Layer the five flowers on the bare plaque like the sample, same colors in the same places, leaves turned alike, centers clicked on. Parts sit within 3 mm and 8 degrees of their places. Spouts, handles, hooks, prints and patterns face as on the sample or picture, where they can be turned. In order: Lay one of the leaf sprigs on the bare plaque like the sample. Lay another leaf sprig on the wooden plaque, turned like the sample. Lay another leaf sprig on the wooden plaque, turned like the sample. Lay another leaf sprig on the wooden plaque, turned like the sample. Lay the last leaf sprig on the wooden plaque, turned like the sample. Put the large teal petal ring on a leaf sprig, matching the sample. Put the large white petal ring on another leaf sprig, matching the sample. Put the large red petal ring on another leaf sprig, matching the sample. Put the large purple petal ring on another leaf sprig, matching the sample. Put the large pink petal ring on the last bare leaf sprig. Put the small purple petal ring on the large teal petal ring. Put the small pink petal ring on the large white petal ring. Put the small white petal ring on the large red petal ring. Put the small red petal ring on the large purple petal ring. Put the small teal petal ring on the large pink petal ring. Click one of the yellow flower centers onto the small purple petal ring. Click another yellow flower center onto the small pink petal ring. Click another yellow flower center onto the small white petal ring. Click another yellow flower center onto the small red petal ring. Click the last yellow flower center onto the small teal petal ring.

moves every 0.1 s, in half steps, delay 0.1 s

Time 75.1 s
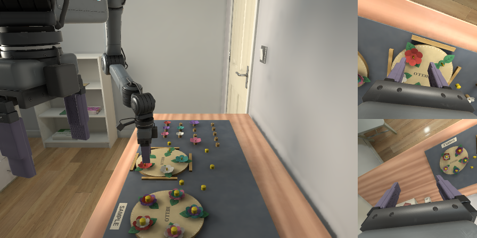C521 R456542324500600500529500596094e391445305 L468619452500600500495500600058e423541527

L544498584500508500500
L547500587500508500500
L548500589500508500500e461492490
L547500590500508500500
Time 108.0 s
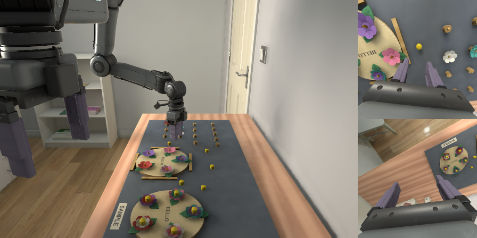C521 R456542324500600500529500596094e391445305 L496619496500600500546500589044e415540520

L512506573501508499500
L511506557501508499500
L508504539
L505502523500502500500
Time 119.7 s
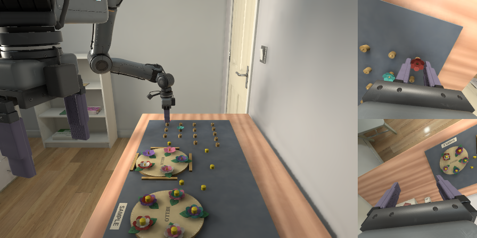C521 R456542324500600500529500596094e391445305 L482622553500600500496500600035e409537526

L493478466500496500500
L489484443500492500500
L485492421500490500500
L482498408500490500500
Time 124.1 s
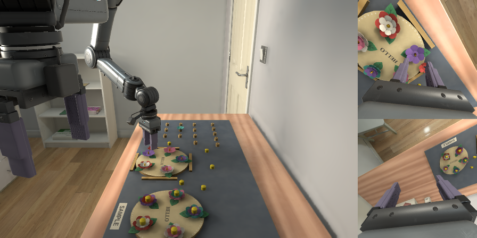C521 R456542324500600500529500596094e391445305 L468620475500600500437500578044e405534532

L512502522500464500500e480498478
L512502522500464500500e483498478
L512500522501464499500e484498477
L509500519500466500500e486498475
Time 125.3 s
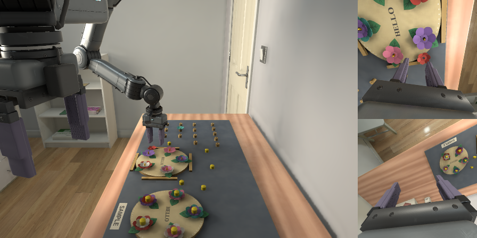C521 R456542324500600500529500596094e391445305 L473621484500600500407500537044e398533521

hold
L499500499
L490500498500502500500
L480500496500506500500
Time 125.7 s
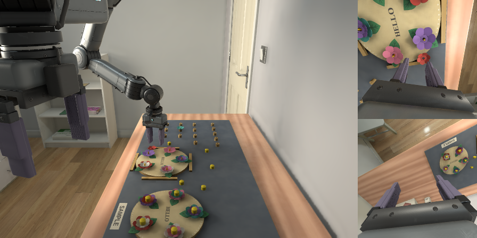C521 R456542324500600500529500596094e391445305 L473621483500600500407500537044e397533520

L476500497500508500500
L479500498500506500500
hold
hold
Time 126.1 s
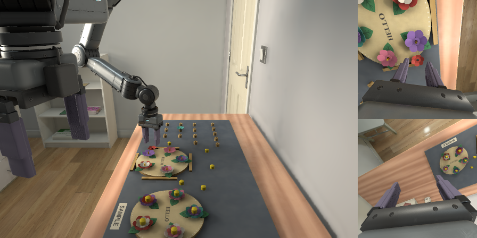C521 R456542324500600500529500596094e391445305 L468621483500600500409500542044e395532523

hold
hold
L500506500500498500500
L500514500
L499520499500498500500
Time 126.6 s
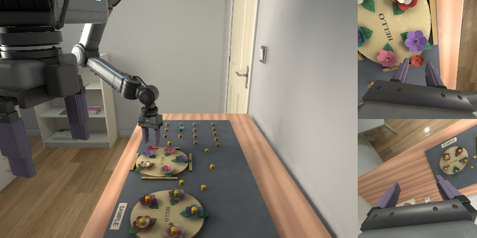C521 R456542324500600500529500596094e391445305 L468621483500600500409500541044e395532523

L500522500
L501518501
L500512500
hold
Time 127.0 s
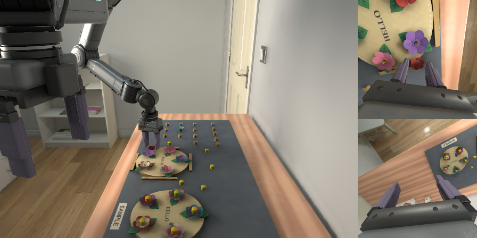C521 R456542324500600500529500596094e391445305 L468626483500600500408500540044e396532520

L500502500
L500500500500500500490
L500500500
hold
hold
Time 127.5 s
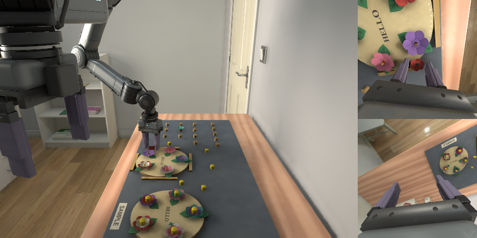C521 R456542324500600500529500596094e391445305 L468626483500600500408500540044e396532520

hold
hold
hold
L500496500
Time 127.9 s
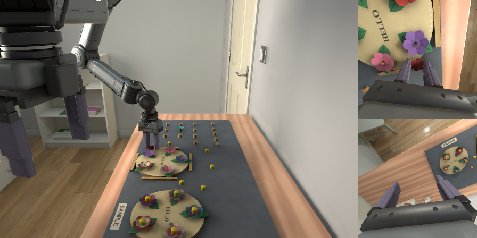C521 R456542324500600500529500596094e391445305 L468626483500600500408500540034e396532520

L500490500
L500480500
L499474499
L499474493500494500500
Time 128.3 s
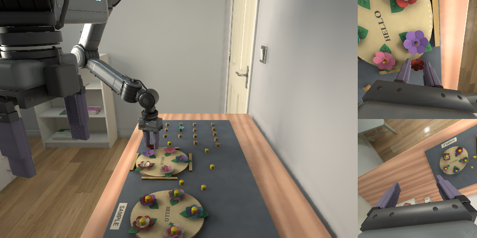C521 R456542324500600500529500596094e391445305 L468624483500600500408500540034e395532521

L497476484500488500500
L495484467500482500500
L494494457500474500500
L492502456500472500500
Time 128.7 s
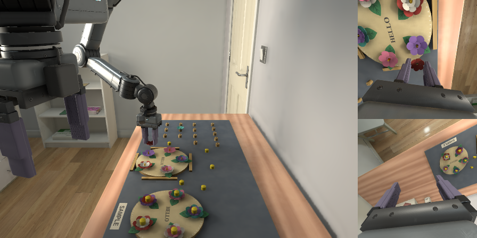C521 R456542324500600500529500596094e391445305 L467619479500600500405500532034e397532524

L492506461500476500500
L494506473500484500500e517510495
L498504483500490500500e511506498
hold
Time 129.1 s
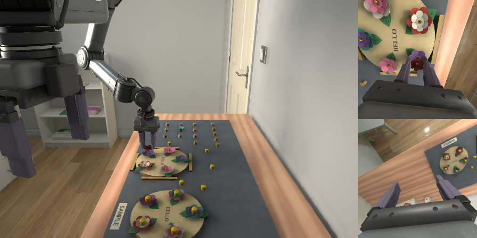C521 R456542324500600500529500596094e391445305 L466620470500600500401500515034e401535522

hold
hold
hold
hold
L500504500
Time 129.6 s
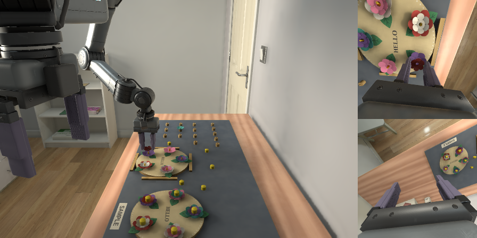C521 R456542324500600500529500596094e391445305 L466620470500600500401500513034e402535522

L500508500
L499512501
L499514501
L500514500
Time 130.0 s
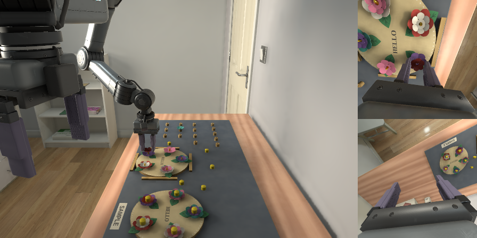C521 R456542324500600500529500596094e391445305 L466622470500600500401500513034e401535520

L500512500
L500510500
L500508500500500500510
hold
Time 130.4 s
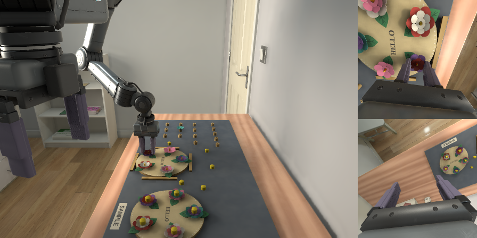C521 R456542324500600500529500596094e391445305 L466625470500600500401500513034e400535518

hold
hold
hold
L500498500
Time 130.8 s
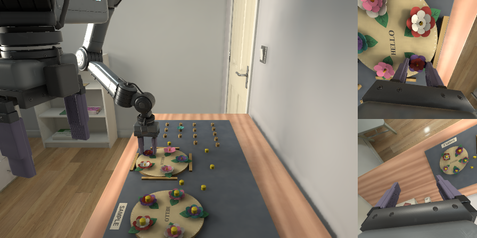C521 R456542324500600500529500596094e391445305 L466625470500600500401500513044e400535518

L500494500
L500486500
L500482503
L502480509500504500500
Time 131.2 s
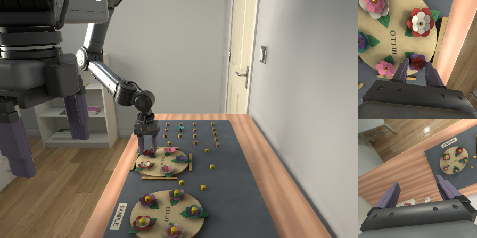C521 R456542324500600500529500596094e391445305 L466623470500600500401500513044e401535519

L509480516501508501500
L518486532501516501500
L528490545500522500500
L530496557500528500500
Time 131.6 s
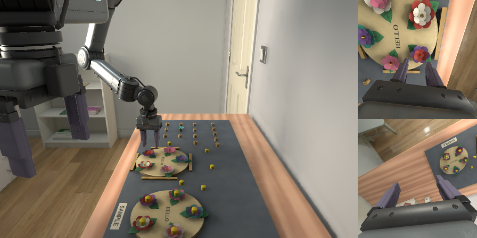C521 R456542324500600500529500596094e391445305 L469619475500600500402500522044e401535523

L535498563500532500500
L536500567500534500500
L535500568500534500500
L536500570500534500500
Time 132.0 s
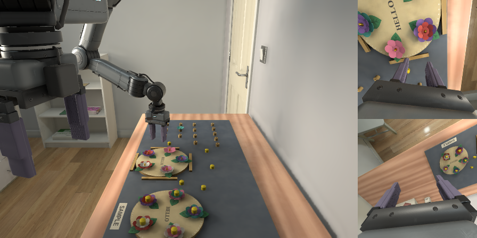C521 R456542324500600500529500596094e391445305 L476619489500600500411500545044e397533519

L538500568500534500500
L538500566500534500500
L536500567500532500500
L535500568500532500500
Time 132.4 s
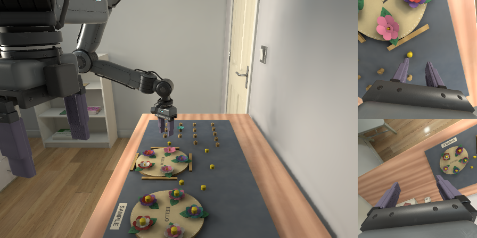C521 R456542324500600500529500596094e391445305 L484619504500600500426500567044e398535511

L536500567500534500500
L536500567500534500500
L536502567500532500500e547518501
L534504564500530500500
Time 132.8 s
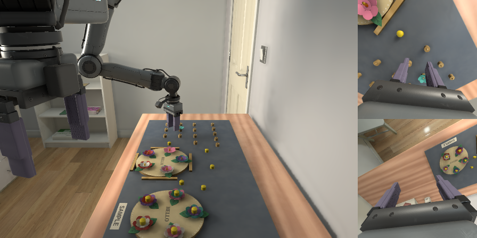C521 R456542324500600500529500596094e391445305 L491619518500600500443500582044e406539505

L532504560501528499500
L525506545500524500500
L519506536500518500500
L514506525500512500500
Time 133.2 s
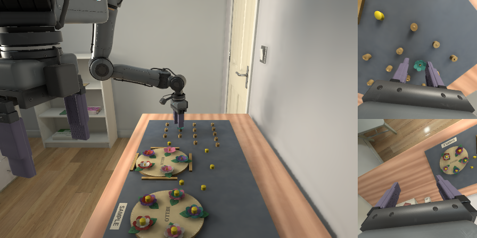C521 R456542324500600500529500596094e391445305 L498620531500600500463500593044e416542507

L508504515
L503500506500502500500
L501500501
hold
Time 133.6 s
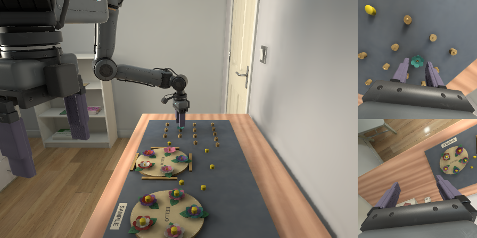C521 R456542324500600500529500596094e391445305 L499621534500600499467500594044e419542509

hold
L500504500
L499510501
L499516501
L500518500
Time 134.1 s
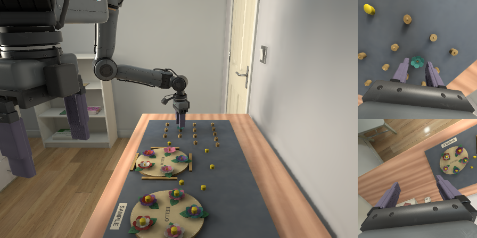C521 R456542324500600500529500596094e391445305 L499622534500600500467500594044e419542510

L500514500
L500510500
hold
hold
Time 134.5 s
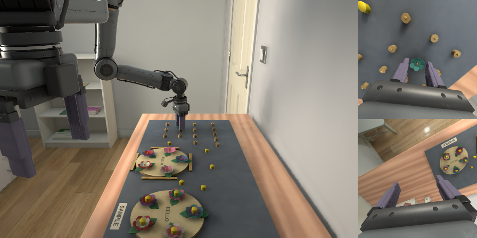C521 R456542324500600500529500596094e391445305 L499625534500600500467500594044e419542512

L500500500501502499490
hold
L500500500500500500500
hold
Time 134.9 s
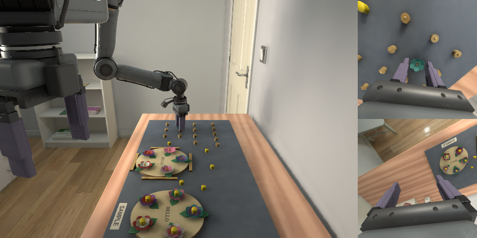C521 R456542324500600500529500596094e391445305 L499625534500600500468500595044e418542513

hold
hold
hold
L499498499
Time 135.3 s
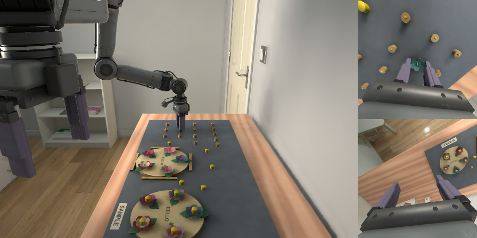C521 R456542324500600500529500596094e391445305 L500625534500600500467500595035e419542512

L499492499
L500484500
L501476499
L499474490
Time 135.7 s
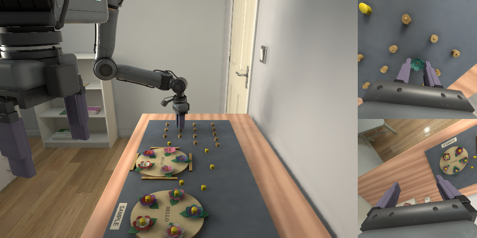C521 R456542324500600500529500596094e391445305 L499623534500600500467500595034e418542511

L495476477500502500500
L489482456500504500500
L486488437500504500500
L481496420500506500500
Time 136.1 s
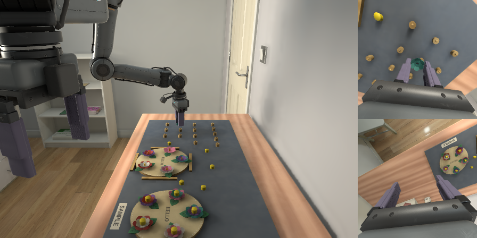C521 R456542324500600500529500596094e391445305 L498618529500600500469500595034e416542507

L480498410500508500500
L479500406500508500500
L482500406500506500500
L482502406499506501500
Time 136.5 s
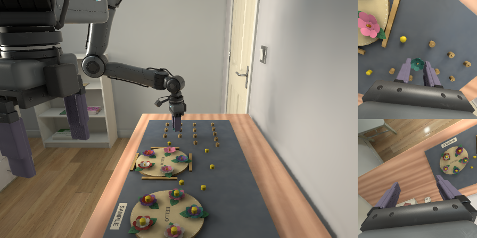C521 R456542324500600500529500596094e391445305 L494617509500600500474500596034e408539512

L482504406499508501500
L482506411500508500500
L483508421500506500500
L486510434497504500500
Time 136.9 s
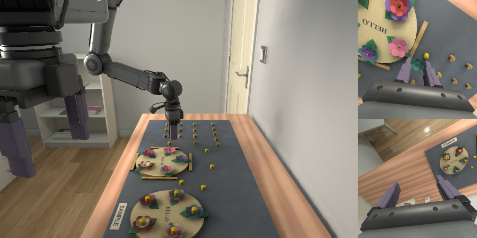C521 R456542324500600500529500596094e391445305 L491618489500600501479499598034e410539521

L490508447497504500500
L492506467
L497504481500502500500
L499502490
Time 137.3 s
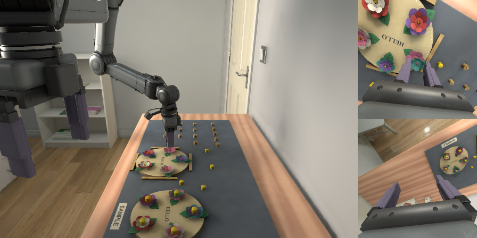C521 R456542324500600500529500596094e391445305 L488620477500600500482500598034e414540523

L499500496
hold
hold
L500502500
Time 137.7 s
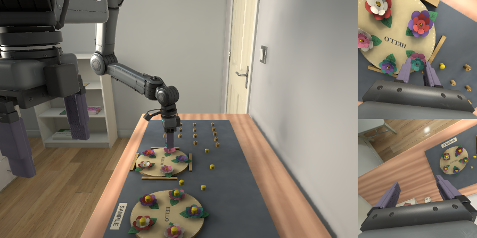C521 R456542324500600500529500596094e391445305 L488620476500600500482500598034e415540523

L500506500
L500510500
L500514500
L499514501
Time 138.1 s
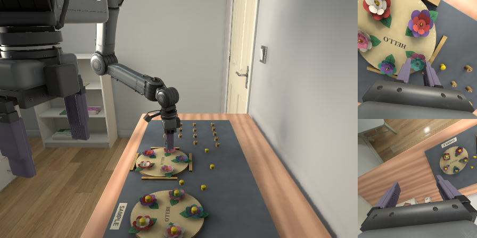C521 R456542324500600500529500596094e391445305 L488622476500600500482500598034e415540523

L500512500
L500510500
L500508500500500500510
hold
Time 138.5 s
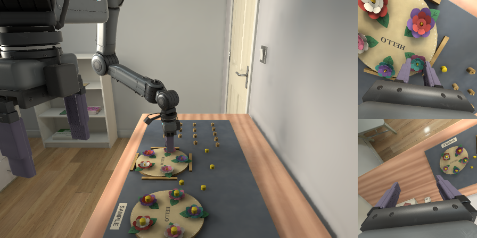C521 R456542324500600500529500596094e391445305 L488624476500600500482500598034e416540523

hold
hold
hold
hold
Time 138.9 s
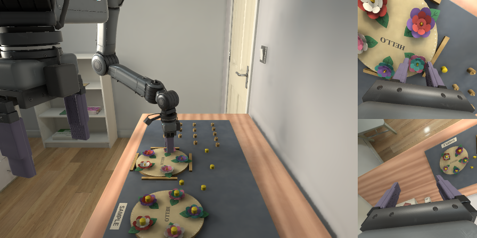C521 R456542324500600500529500596094e391445305 L488625476500600500482500598044e416540523

hold
L500496500
L500492500
L500488500
L501484499
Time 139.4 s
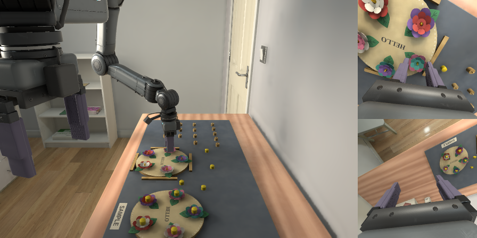C521 R456542324500600500529500596094e391445305 L488623476500600500482500598044e416540523

L509482495500498500500
L522482488500496500481
L545486478500492500500
L565492468500488500500
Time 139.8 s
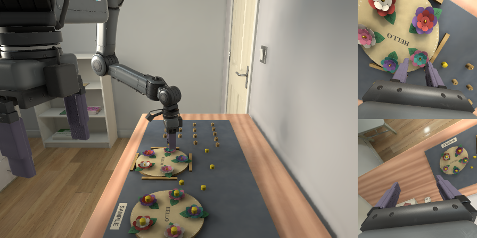C521 R456542324500600500529500596094e391445305 L491620474500600500480500598044e416540522

L577500460500486500500
L577504460500486500500
L564506466500488500500
L549506474500490500500
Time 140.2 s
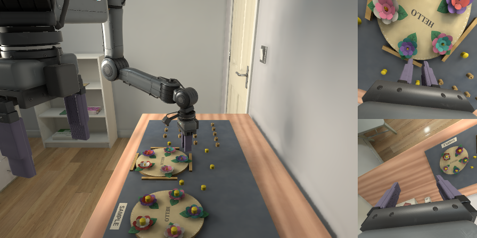C521 R456542324500600500529500596094e391445305 L507620466500600500470500595025e430544512

L533504483500492500500
L522502488
L509502495
hold
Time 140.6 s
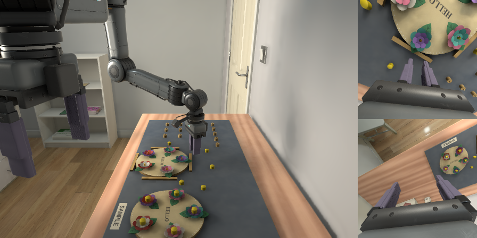C521 R456542324500600500529500596094e391445305 L514621463500600500466500594025e438544507

hold
hold
hold
L509500492
L521500481
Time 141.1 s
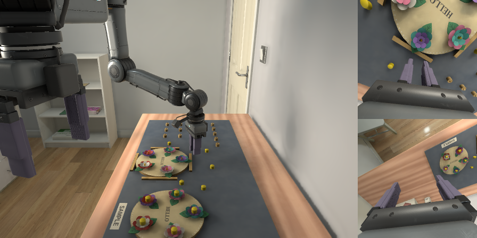C521 R456542324500600500529500596094e391445305 L514621463500600500466500594025e438544507

L539498462501502499500
L549500450
L554500446500504500500
L548498451
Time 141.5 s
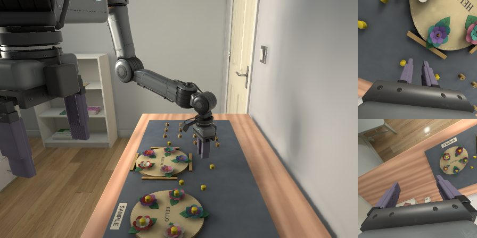C521 R456542324500600500529500596094e391445305 L523621454500600501467500594025e447544502

L531498466
L518500481500502500500
L509500492
hold
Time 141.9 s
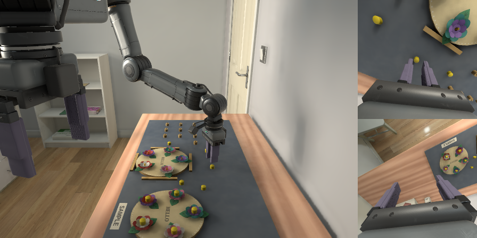C521 R456542324500600500529500596094e391445305 L530621448500600500469499595025e456541495

L500500500
hold
L500502500
L500508500e505500506
L500516500
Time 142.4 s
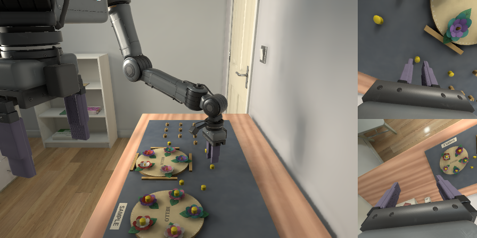C521 R456542324500600500529500596094e391445305 L530621447500600500469500595025e457541495

L501524501
L500530500
L499526499
L499516499
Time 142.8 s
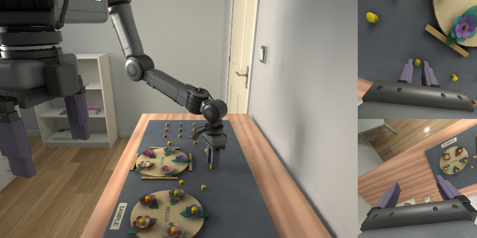C521 R456542324500600500529500596094e391445305 L530627447500600500469499595025e459541495

L500508500
hold
hold
L500498500500500500475
hold
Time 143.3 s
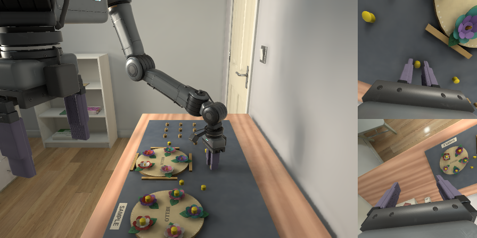C521 R456542324500600500529500596094e391445305 L530628447500600500469500595025e460541494

L500500500
hold
hold
hold
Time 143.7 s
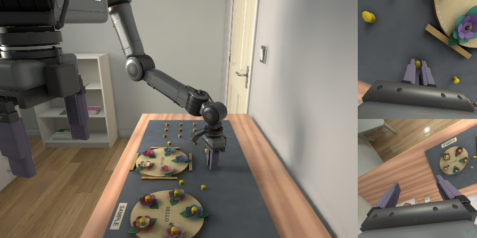C521 R456542324500600500529500596094e391445305 L530628447500600500469500595015e460541495

hold
L500494500
L500486500
L500478500
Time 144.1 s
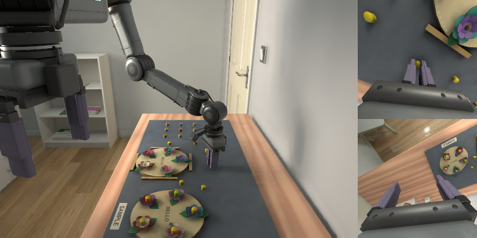C521 R456542324500600500529500596094e391445305 L530627447500600500469500595015e460541495

L499470501
L488466505
L474466510
L451474517
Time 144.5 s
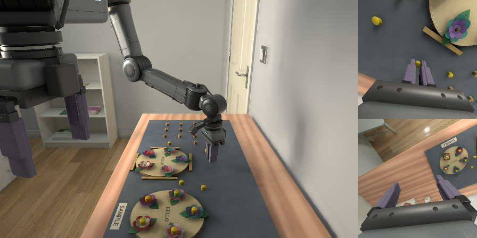C521 R456542324500600500529500596094e391445305 L528620448500600500469500595015e456542496

L429482523
L416492530500500500500
L414496530
L427496526
